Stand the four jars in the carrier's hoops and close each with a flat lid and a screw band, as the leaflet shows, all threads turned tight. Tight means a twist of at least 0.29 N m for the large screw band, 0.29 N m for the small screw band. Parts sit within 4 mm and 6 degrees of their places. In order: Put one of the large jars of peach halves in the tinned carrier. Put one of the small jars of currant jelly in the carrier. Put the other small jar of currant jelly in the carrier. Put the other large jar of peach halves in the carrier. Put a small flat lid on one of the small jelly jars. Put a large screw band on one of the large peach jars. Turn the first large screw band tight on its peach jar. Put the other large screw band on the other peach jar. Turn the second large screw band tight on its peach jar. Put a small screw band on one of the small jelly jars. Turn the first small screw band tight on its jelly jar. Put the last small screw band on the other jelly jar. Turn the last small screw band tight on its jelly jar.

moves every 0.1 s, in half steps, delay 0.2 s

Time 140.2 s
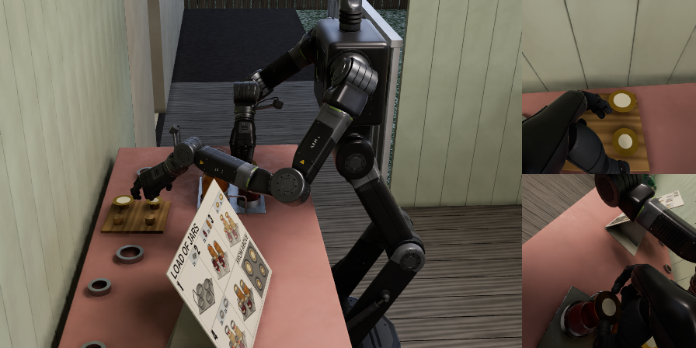C526 R491720718500600500496500400027t517518607i517576608m506544565r490542558l478541552e498691817 L418733701491588547595494530076t515499625i523408626m506408625r490460566l479461560e514700652

L445500523462506496500
L443500522462506494500
L447498522465506493500
L453496521470506494500
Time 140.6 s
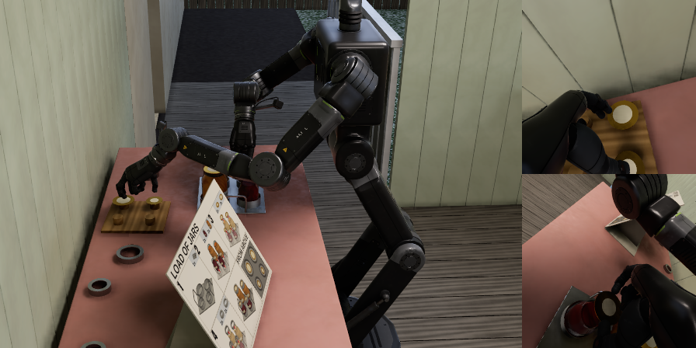C526 R491720718500600500496500400027t517518607i517576608m506544565r490542558l478541552e498691817 L408734704494597525596499527076t515499625i523408626m506408625r490460566l479461560e504695661

L465496516478504496500
L477496511485504496500
hold
hold
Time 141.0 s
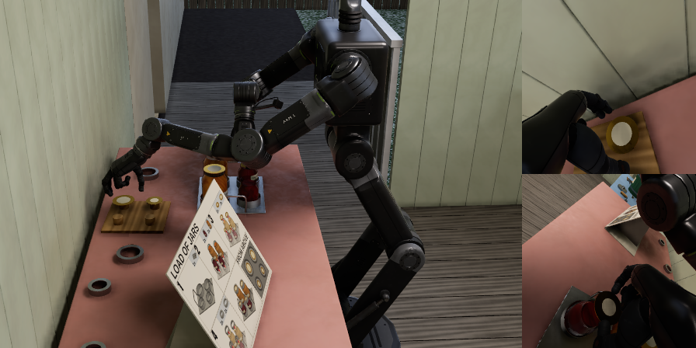C526 R491720718500600500496500400027t517518607i517576608m506544565r490542558l478541552e498691817 L397735707499600503597500523076t515499625i523408626m506408625r490460566l479461560e492683676

L502498499
hold
L502498500
hold
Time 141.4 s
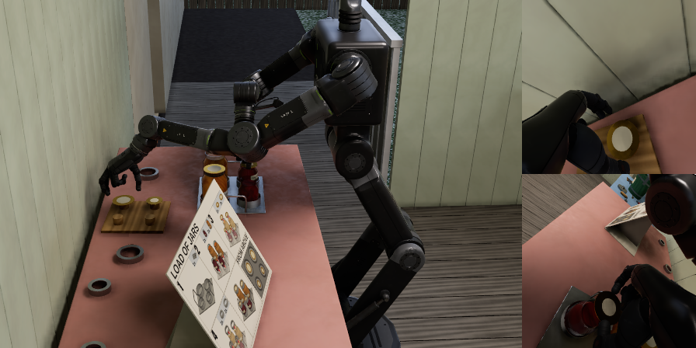C526 R491720718500600500496500400027t517518607i517576608m506544565r490542558l478541552e498691817 L396734707500600500597500522076t515499625i523408626m506408625r490460566l479461560e491682677

R502500500
R502514500
R500530500
R500540502
R500540502
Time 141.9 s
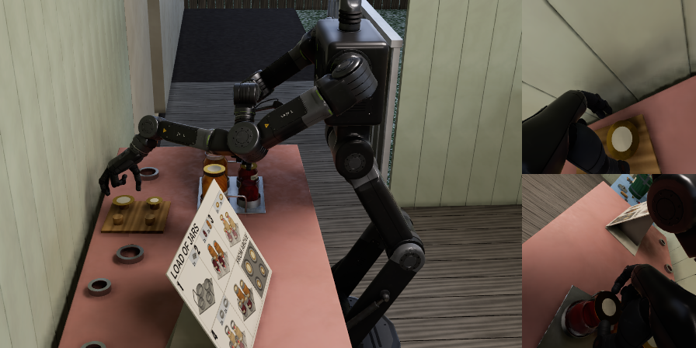C526 R491722718500600500497500400027t517518607i517576608m506544565r490542558l478541552e498691817 L396734707500600500597500522076t515499625i523408626m506408625r490460566l479461560e491682677

R502534500
R502524499
R502518499
R502512500
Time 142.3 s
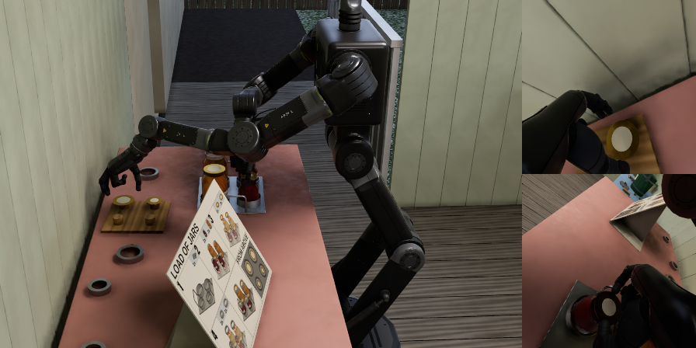C526 R491730718500600500497500400027t517518607i517576608m506544565r490542558l478541552e501694818 L396734707500600501597500522076t515499625i523408626m506408625r490460566l479461560e491682677

R502506500
hold
hold
Rt500501500i500497499
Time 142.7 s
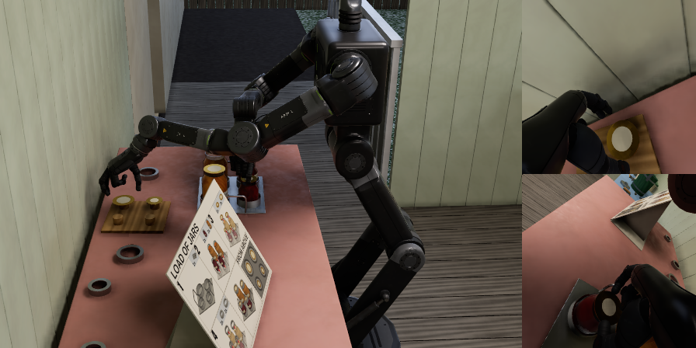C526 R491732718500600500496500400027t517518607i517576608m506544565r490542558l478541552e502695818 L396734707500600501597500522076t515499625i523408626m506408625r490460566l479461560e491682677

Rt500499500i500499500
R502500500500502500500i500501500
R502498500500504500500t499498500i500502500
Rt500497502i500503502
Rt499495504i499504505m500500502r500500501l500500501
R500496498500502500500t499492511i499509513m500499505r500499504l500500503
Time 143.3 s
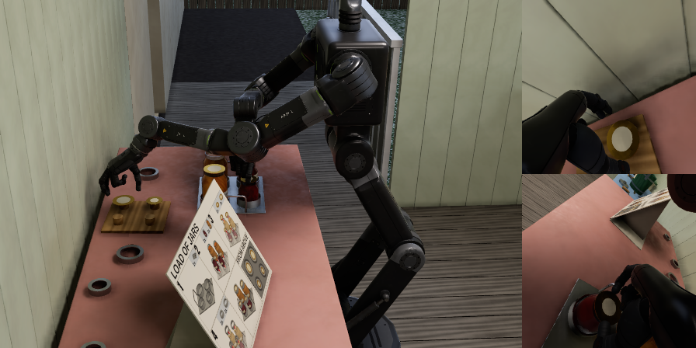C526 R491732718500600500495500400029t516517607i517578608m506544565r490542558l478541552e502695818 L396734707500600501597500522076t515499625i523408626m506408625r490460566l479461560e491682677

R500496498500504500500t499490514i499510515m500500506l500499503
Rt500492512m500500506r500500504l500500503
R502494500t501495506i500502504m500500504r500501503l500500502
R504482501t502499502i500500501m500500503r500500502
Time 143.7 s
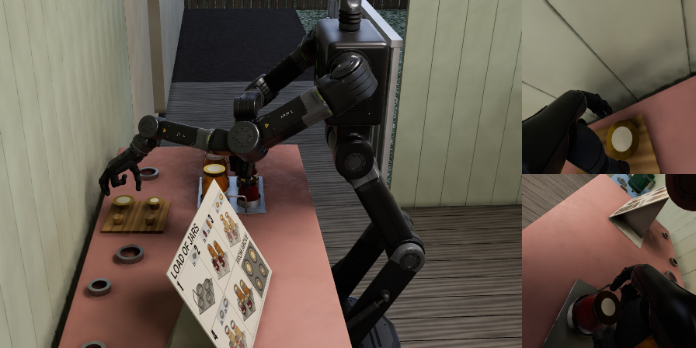C526 R490732718500600500493500400045t515507620i515589623m506544570r490541561l478540555e503695818 L396734707500600501597500522076t515499625i523408626m506408625r490460566l479461560e491682677

R502466500t501500501r500500502l500500502
R502454499t500499500
R502448499t498499500l501500501
R502454499r500499501l501499501
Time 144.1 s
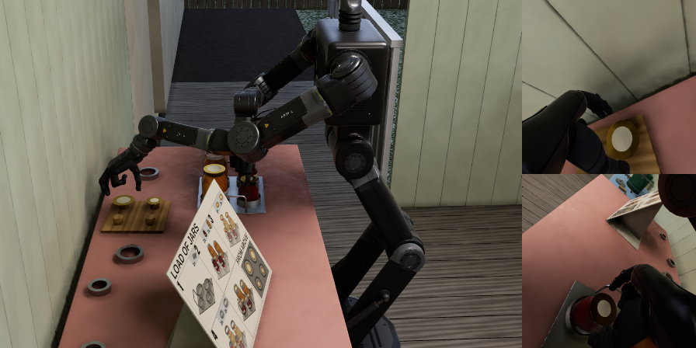C526 R490728718500600500493500400047t517504624i515590625m506544574r490541564l478540558e502694818 L396734707500600501597500522076t515499625i523408626m506408625r490460566l479461560e491682677

R502466500
R504482501502502500500
R502492500r500500501l500499501
hold
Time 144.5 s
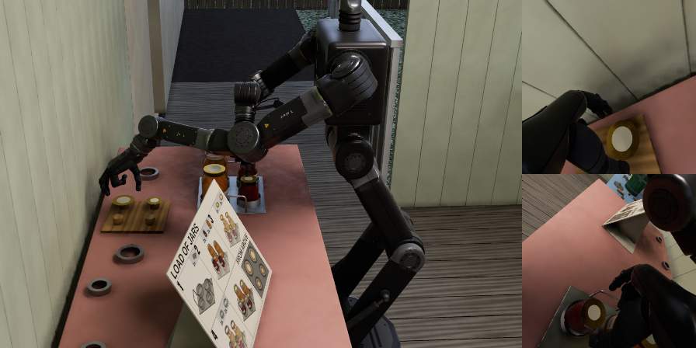C526 R491720718500600500493500400048t515503624i515590625m506544574r490541566l478540559e498692817 L396734707500600501597500522076t515499625i523408626m506408625r490460566l479461560e491682677

hold
Rl501500500
hold
R502498499
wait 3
Ri500501500m500500501
Rt500496501i502505501m499501512
Rt500491500i505508501m499514535
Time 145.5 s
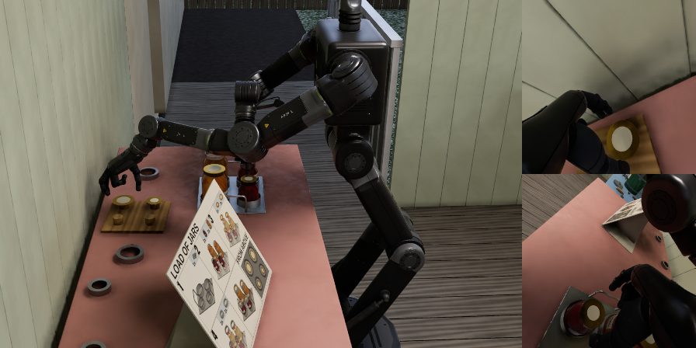C526 R491719718500600500492500400048t515503624i515590625m506544574r490541566l479539560e498691816 L396734707500600501597500522076t515499625i523408626m506408625r490460566l479461560e491682677

Rt500487499i506509500m499537546
Rt500489498i506510498m501557536
Rm501542517
Rm501526502
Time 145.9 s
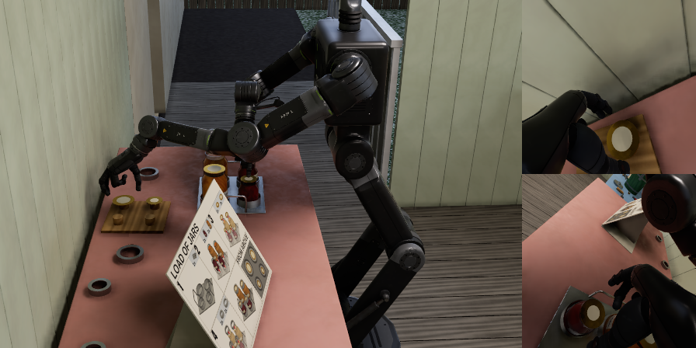C526 R491719718500600500492500400084t515491624i521601625m505578623r490541566l479539560e498691816 L396734707500600501597500522076t515499625i523408626m506408625r490460566l479461560e491682677

Rm501511499
hold
hold
Rm500501500
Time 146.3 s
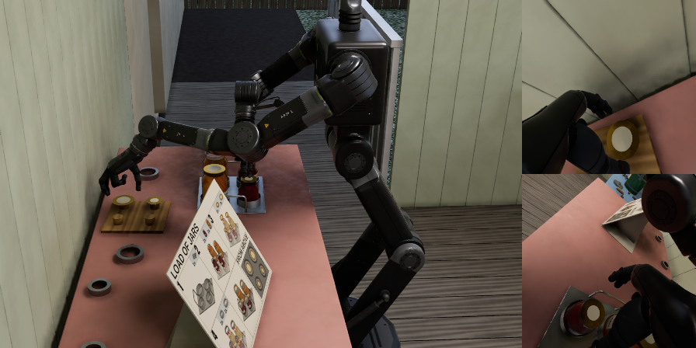C526 R491719718500600500492500400096t515488623i523605624m506604625r490541566l479539560e498691816 L396734707500600501597500522076t515499625i523408626m506408625r490460566l479461560e491682677

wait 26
L500514500
L498532500
L498538500
L500534502
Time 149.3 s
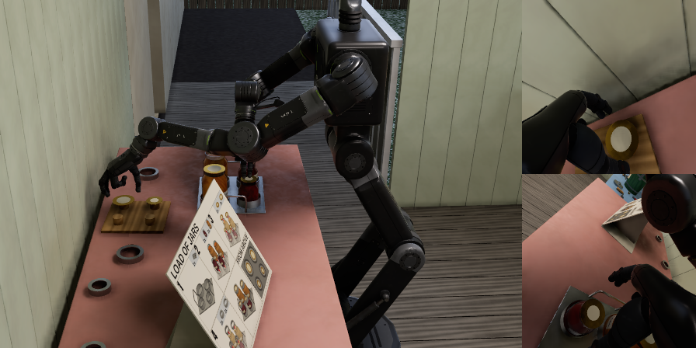C526 R491719718500600500492500400096t515488623i523605624m507606625r490541566l479539560e498691816 L396737707500600501597500522076t515499625i523408626m506408625r490460566l479461560e491682678

L502526500
L502516500
L502506499
hold
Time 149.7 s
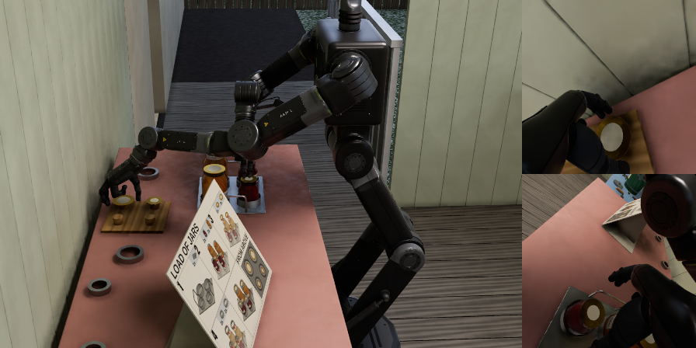C526 R491719718500600500492500400096t515488623i523605624m507606625r490541566l479539560e498691816 L395744707500600501597499522076t515499625i523408626m506408625r490460566l479461560e491682681

L502498499
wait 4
Lt500496500i500504500m500505500
hold
Lt500496500i500504500m500505500
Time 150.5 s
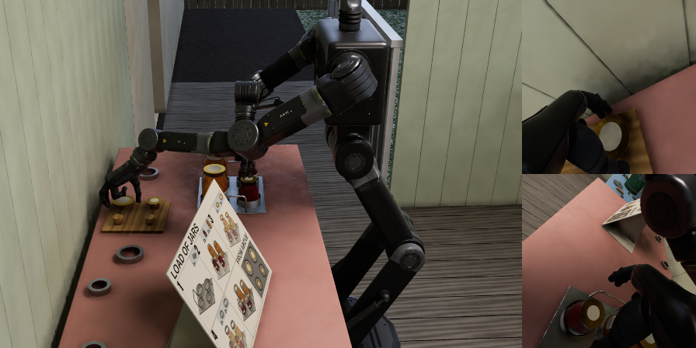C526 R491719718500600500492500400096t515488623i523605624m507606625r490541566l479539560e498691816 L395744707500600501597500522076t515499625i523408626m506408625r490460566l479461560e491683682

Lt500496500i500504500m500505500
Lt500496500i500504500
Lt500496500m500502500
Lt500499500i500501500m500501500r500500499l500500499
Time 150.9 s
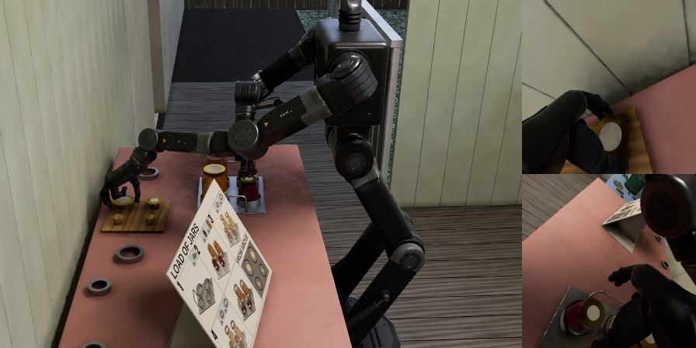C526 R491719718500600500492500400096t515488623i523605624m507606625r490541566l479539560e498691816 L395744707500600501597500522066t515494625i523413625m506414625r490460566l479461560e491682682

Lt500499500i500501500l501500500
Lt500499500m500501500
Lr500499499l500500499
Lt500498500r500499500l499500500
Lr500500499l500500499
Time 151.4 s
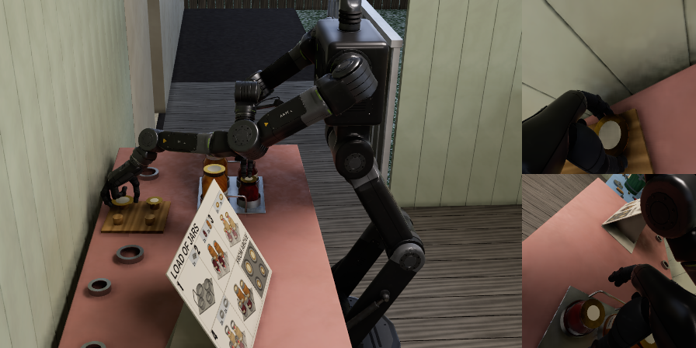C526 R491719718500600500492500400096t515488623i523605624m507606625r490541566l479539560e498691816 L395744707500600501597500522060t515491625i523416625m506417625r490460566l479461559e491682682

Li500501500r500500499
Ll501500499
hold
hold
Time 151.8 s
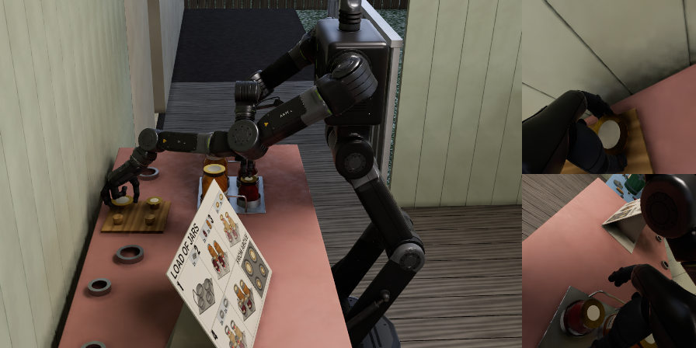C526 R491719718500600500492500400096t515488623i523605624m507606625r490541566l479539560e498691816 L395744707500600501597500522058t515490625i523416625m506417625r490460565l479461558e491683681

L502496499
hold
hold
hold
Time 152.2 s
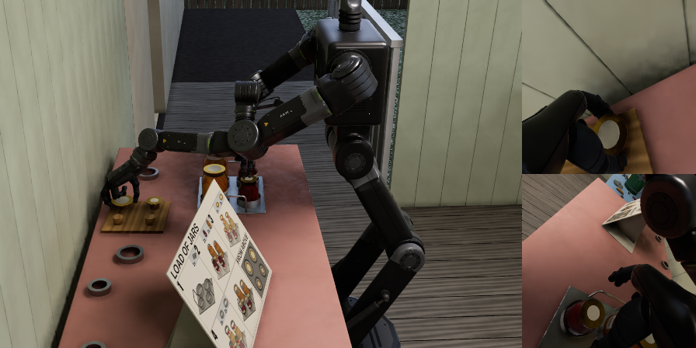C526 R491719718500600500492500400096t515488623i523605624m507606625r490541566l479539560e498691816 L395744707500600501597500522058t515490625i523416625m506417625r490460564l479461558e491683681

R486488513493496502500 L502488499
R470476529488494505500 L504476501
R452466550485494509500 L507460504498502501500
R440464563484494513500 L516450508498506500500e502500468
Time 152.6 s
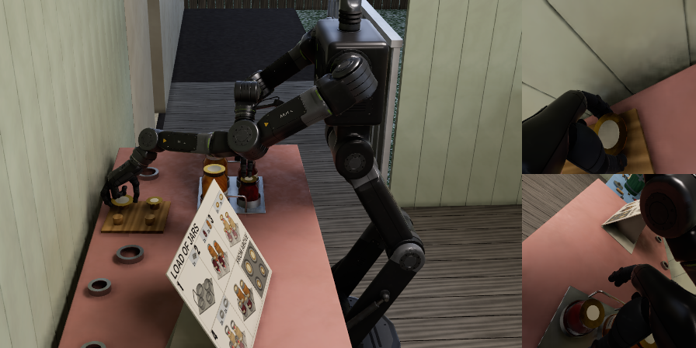C526 R490719719499600499493499400096t515488623i523605624m507606625r490541566l479539560e498691818 L395744707500600501597500522058t515490625i523416625m506417625r490460564l479461558e491683681

R430468573485498517500 L537438516500518500500r500500501
R424474578489500520500 L559430527500528500500
R423484582493504521500 L577428536500536500500
R423492583495510519500 L585430540500538498500l500500501
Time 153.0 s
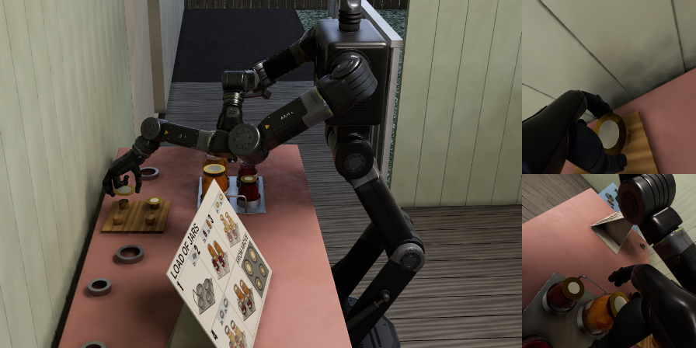C526 R477712730491599488497488401096t515488623i523605624m507606625r490541566l479539560e502685832 L398734709500600500599500517058t515489625i523416625m506417625r490460564l479461558e492684674

R423502583497514518500 L589438546500540498500
R423510582500518516500 L592448550500538498500
R424516580503522513500 L595464555500532498500
R423518582503524511500 L598474560500528498500
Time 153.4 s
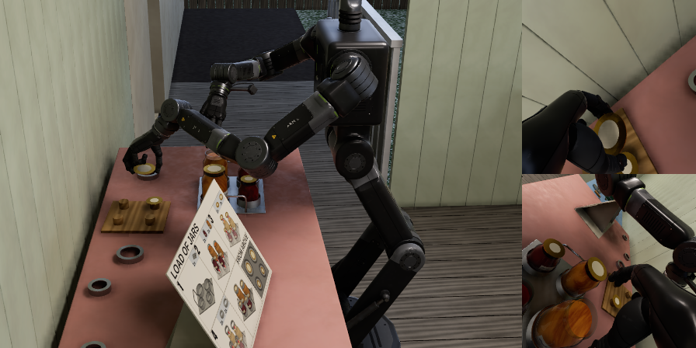C526 R460710748477596485493483402096t515488623i523605624m507606625r490541566l479539560e509680845 L415720717499600500600501491057t515489625i523417625m506417625r490460565l479461559e497688663

R426522580502524509500e517486523 L600484563500522498500e515516500
R426522580502526507500 L602488563500516498500
R430520573501526504500 L602488561500512498500
R436516564500524502500 L602486559500512498500
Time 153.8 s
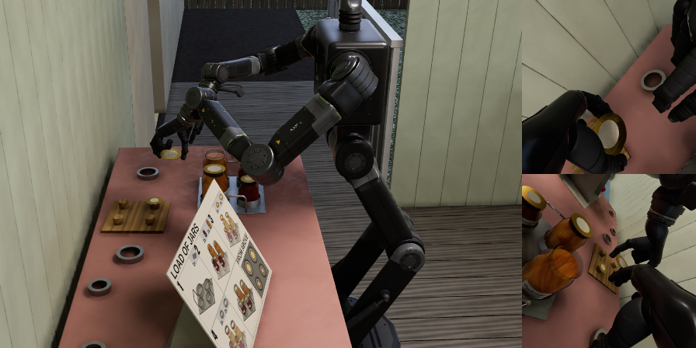C526 R442715767467594492477483404096t515488623i523605624m507606625r490541566l479539560e514676851 L437715731499600499596501470057t515489625i523417625m506417625r490460565l479461559e502693661

R452512550500520500500 L594482553500512498500
R467508533500514498500 L583480546500512498500
R484502514 L564482533500510500500
R495498503500502500500 L546486522500508500500
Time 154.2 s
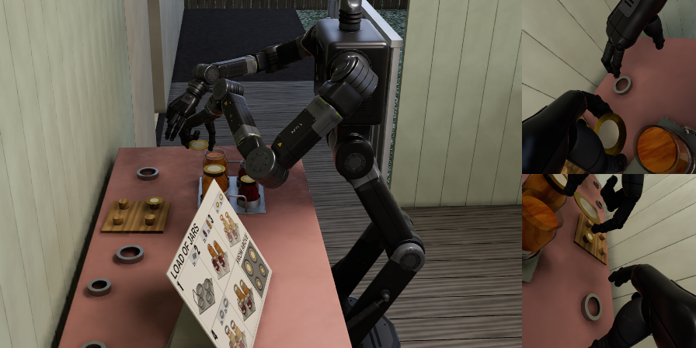C526 R431719779465594496464483408096t515488623i523605624m507606625r490541566l479539560e514676852 L454712742500600500593500464057t515489625i523417625m506417625r490460565l479461559e504696665

L525490508
R502498499
L502498499500500498500
hold
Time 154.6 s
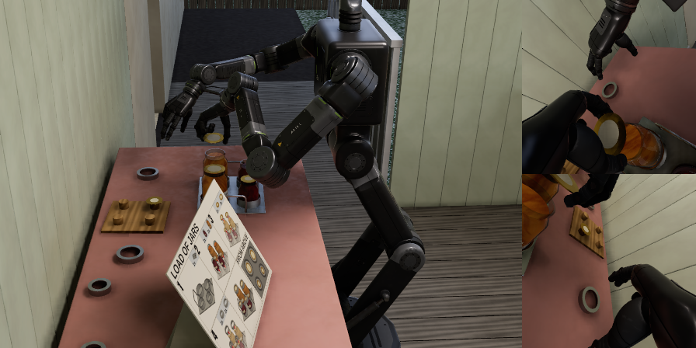C526 R428719781466594497461483410096t515488623i523605624m507606625r490541566l479539560e514676851 L464710747499600500591501459057t515489625i523417625m506417625r490460565l479461559e504698668

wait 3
R503496497
hold
R503496497
hold
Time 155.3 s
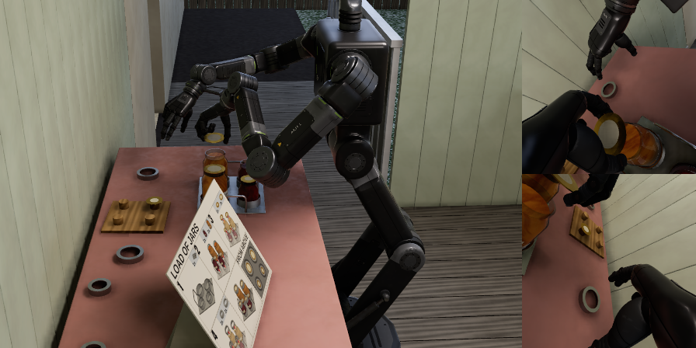C526 R428719781466594497461483410096t515488623i523605624m507606625r490541566l479539560e514676851 L464710747500600500591500459057t515489625i523417625m506417625r490460565l479461559e504698669

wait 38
L504514499
L504530499
L504542499
L502542499e516510487
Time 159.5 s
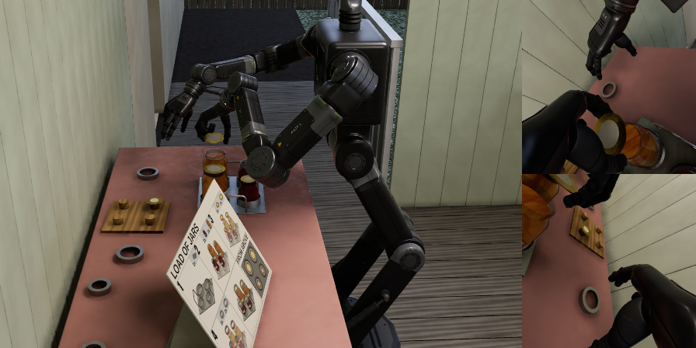C526 R428719781466594497461483410096t515488623i523605624m507606625r490541566l479539560e514676851 L464711747500600500591500459057t515489625i523417625m506417625r490460565l479461559e505698669

L502536499
L502526499
L502518499
L503518497500500500500m500501500
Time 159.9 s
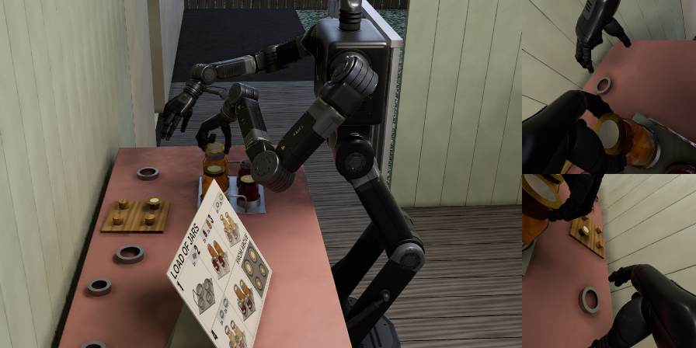C526 R428719781466594497461483410096t515488623i523605624m507606625r490541566l479539560e514676851 L465719747500600500591500459057t515489625i523417625m506417625r490460565l479461559e508700666

L503514497m500503500
Lt500497500m500504500r500500499l500500499
hold
Li500502500
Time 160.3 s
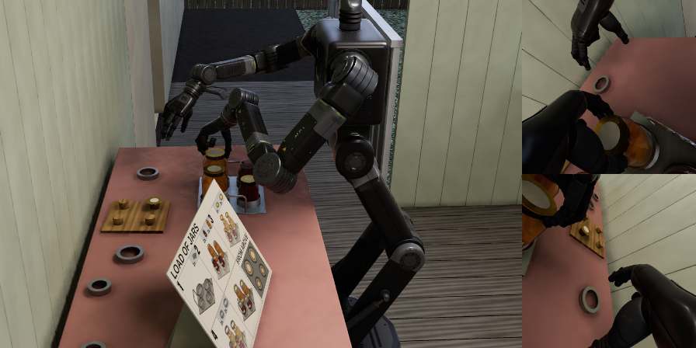C526 R428719781466594497461483410096t515488623i523605624m507606625r490541566l479539560e514676851 L464722747500600500591500459061t515491625i523416625m506415625r490460565l479461559e509701666

Lr500500499
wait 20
Lt500498500i500501500m500502500
L503500497500498500500t499500500i500501500m500501500
Lt500501500i500499500m500499500
L505496497500498500500t500502500i500498500m500498500
L504478499500498500500t500503500i500497500m500498500
L499458496500498498500t500503500i500497500m500497500
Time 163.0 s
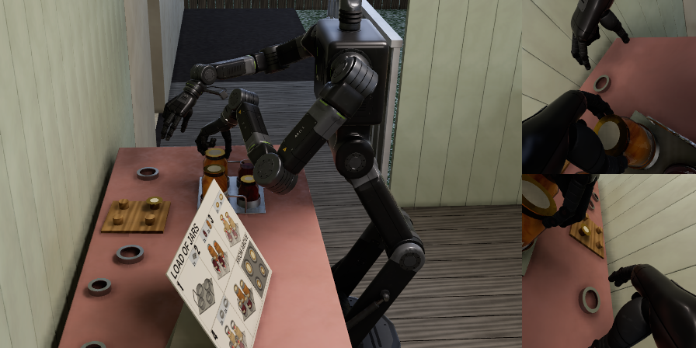C526 R428719781466594497461483410096t515488623i523605624m507606625r490541566l479539560e514676851 L464723747500600500591500459062t515492624i524415625m506414625r490460564l478461558e509701666

L483454487500500494500t500505500i500494500m500494500r500500501l500500501
L463462474498502485500i500495500m500495500
L439478457500506477500t500503500i500497500m500498500r500500502
L418488440503510472500
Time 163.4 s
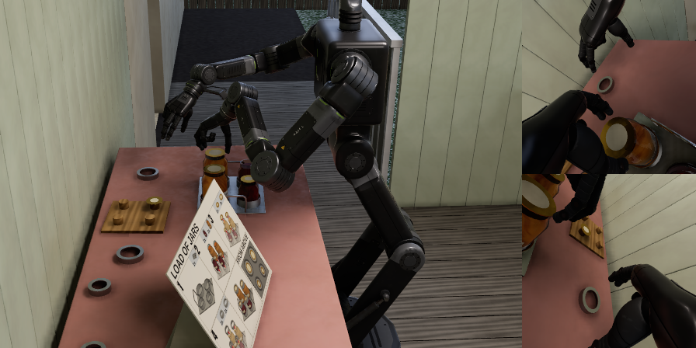C526 R429719781466594497461483410096t515488623i523605624m507606625r490541566l479539560e514676851 L463717746502600500592499460070t515495625i524411625m506410625r490460564l478461558e507699667

L411500430511516474500l501500501
L412510426517520482500
L417524421519524497500
L423536420520526509500
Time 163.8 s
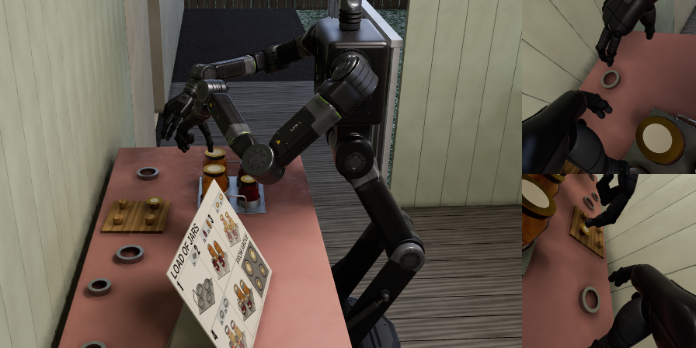C526 R428719781466594497461483410096t515488623i523605624m507606625r490541566l479539560e514676851 L449714736520598501587483454075t515498625i524408625m506408625r490460566l478461559e501692663

L433550423513526520500
L440556427504524526500
L447556435495520528500
L453552442489516526500
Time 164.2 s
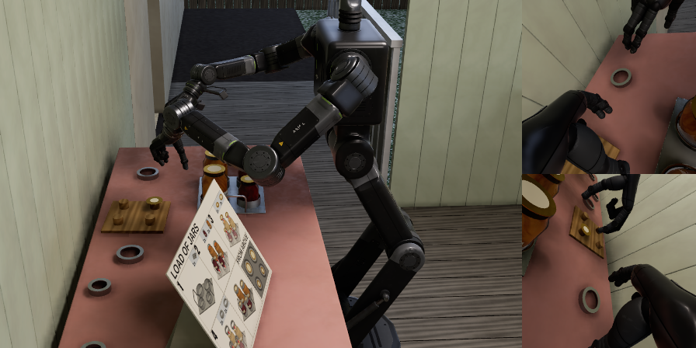C526 R428719781466594497461483410096t515488623i523605624m507606625r490541566l479539560e514676851 L432721720518598510577492437076t515498625i524408625m506408625r490460566l479461560e502691655

L465540460489512520500
L476528471489508512500
L489512485
L497502495497500503500
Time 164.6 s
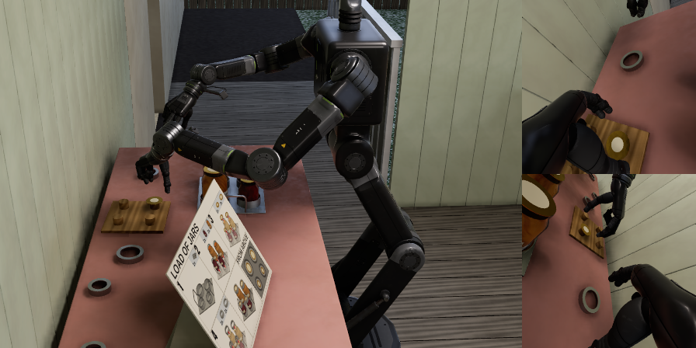C526 R428719781466594497461483410096t515488623i523605624m507606625r490541566l479539560e514676851 L421732709503600503569500428076t515498625i524408625m506408625r490460566l479461560e504691653

hold
hold
L502498499
hold
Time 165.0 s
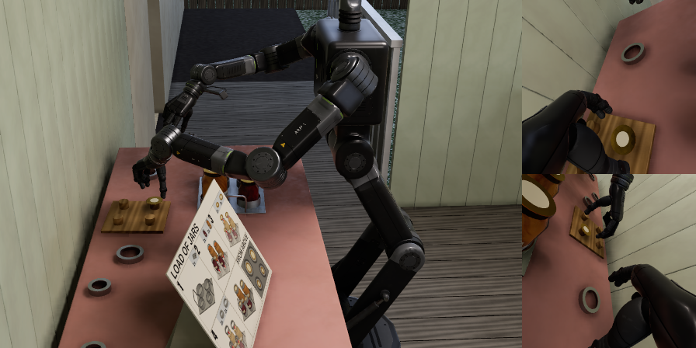C526 R428719781466594497461483410096t515488623i523605624m507606625r490541566l479539560e514676851 L419734707500600500568500427076t515498625i524408625m506408625r490460566l479461560e503691653

hold
L502516499t500498500i500502500m500502500
L502532500t500496500i500505500m500505500
L502540500t500495500
L502534499t500496500i500505500m500505500
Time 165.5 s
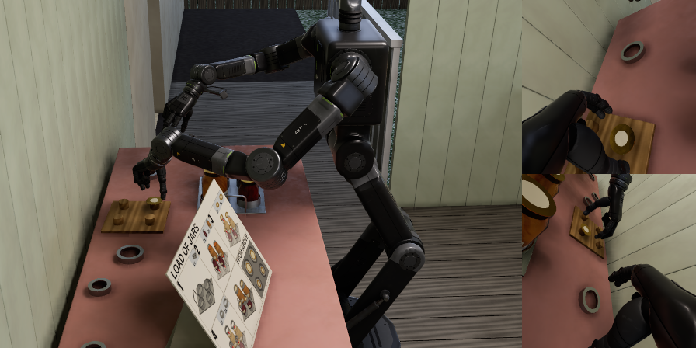C526 R428719781466594497461483410096t515488623i523605624m507606625r490541566l479539560e514676851 L420737707500600500568500427074t515498624i524409625m506409625r490460566l479461560e503691653

L502528499t500496500i500504500m500504500
L502518499t500498500i500501500m500501500r500500499l500500499
L502508499i500501500m500501500r499500500l499500500
Lt500499500i500501500m500501500r500500499l500500499
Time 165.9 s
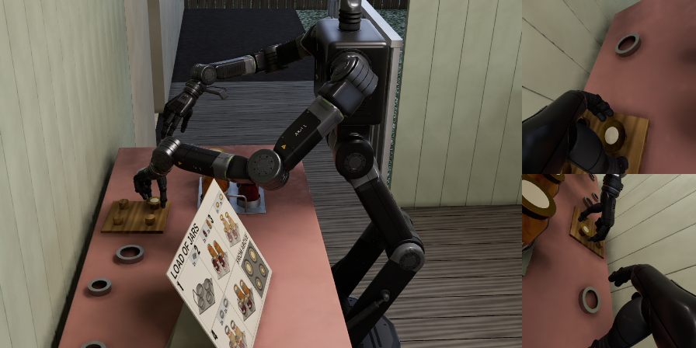C526 R428719781466594497461483410096t515488623i523605624m507606625r490541566l479539560e514676851 L420744707500600500568500427062t515492625i524415625m506415626r490460566l479461560e504693655

Lm500502500
Lt500499500m500501500r501500500l501500500
Lr500500501
Ll500500501
Lt499499500i500501500m500502500
Lt499495500i500505500m500505500
Lt500495500m500505500
Lt500495500i500505500m500505500
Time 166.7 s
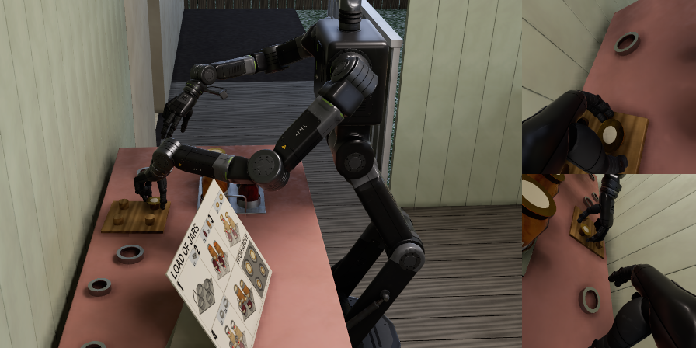C526 R428719781466594497461483410096t515488623i523605624m507606625r490541566l479539560e514676851 L420744707500600500568500427059t515491624i524416625m506417626r490460566l479461560e505693655

Lt500496500i500505500m500504500
Lt500496500
Lt500498500i500501500r500500499l500500499
Li500501500r499500500l501500500
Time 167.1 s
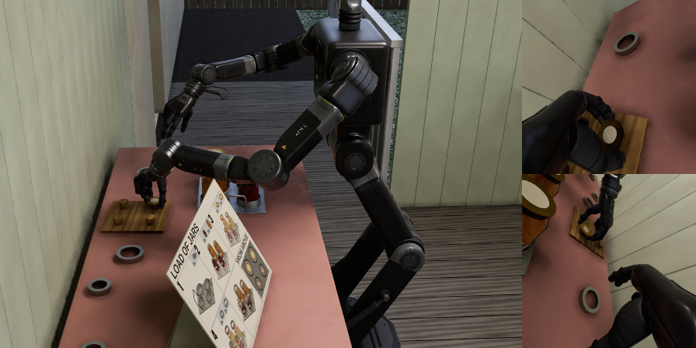C526 R428719781466594497461483410096t515488623i523605624m507606625r490541566l479539560e514676851 L420744707500600500568500427046t515485625i524423626m506423626r490460566l479461560e505693655

Lt500499500r500500501
Lr500500501
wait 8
L502488499
L502478499
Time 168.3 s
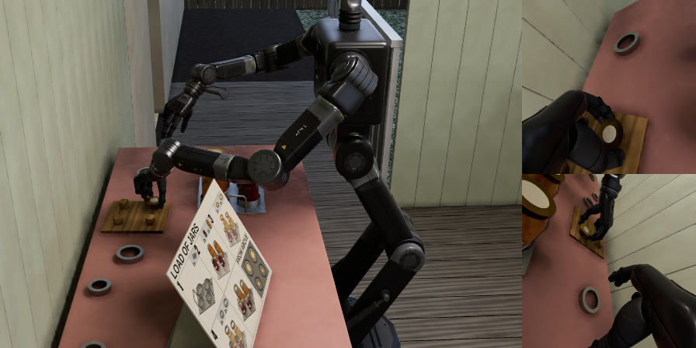C526 R428719781466594497461483410096t515488623i523605624m507606625r490541566l479539560e514676851 L420744707500600500568500427043t515483625i524425626m506424626r490460567l479461560e505693655

L502462500500502500500
L507452504500504500500
L524438519500514500500
L543432532500524500500
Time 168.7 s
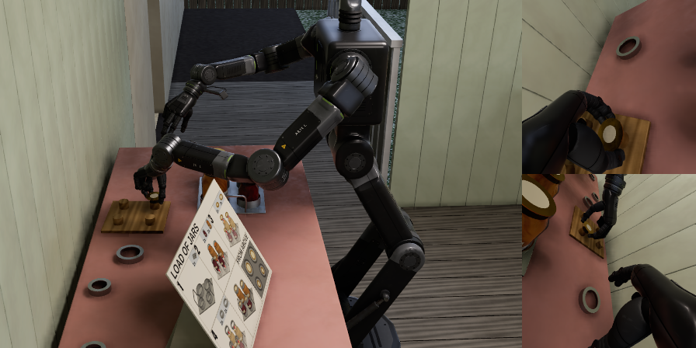C526 R428719781466594497461483410096t515488623i523605624m507606625r490541566l479539560e514676851 L420739707500600500568500426043t515483625i524425626m506424626r490460567l479461560e504692654

L558432546500532500500
L570436551500534500500
L577442553500534498500
L583448554500534498500
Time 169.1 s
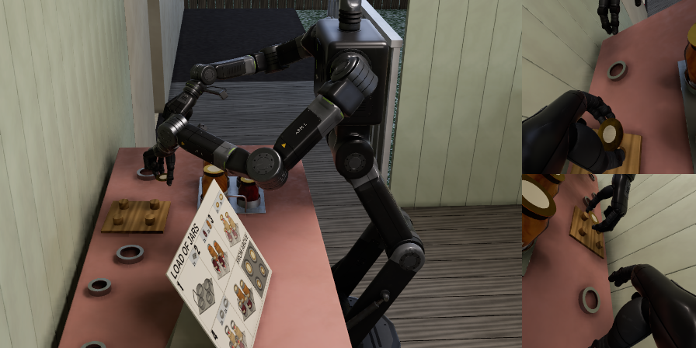C526 R428719781466594497461483410096t515488623i523605624m507606625r490541566l479539560e514676851 L429726715499600500554500416043t515483625i524425626m506424626r490460567l479461560e504690651

L587454553500532498500e497496495
L590460550500530498500
L595468547500526498500
L596476545502522499500
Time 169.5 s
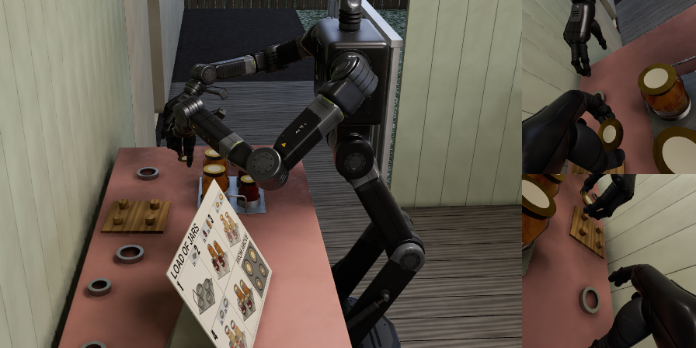C526 R428719781466594497461483410096t515488623i523605624m507606625r490541566l479539560e514676851 L448715727500600500531500405043t515483625i524425626m506424626r490460567l479461560e504690650

L600486544502518499500
L601494542500514500500
L603506543500512500500
L599514542500510498500
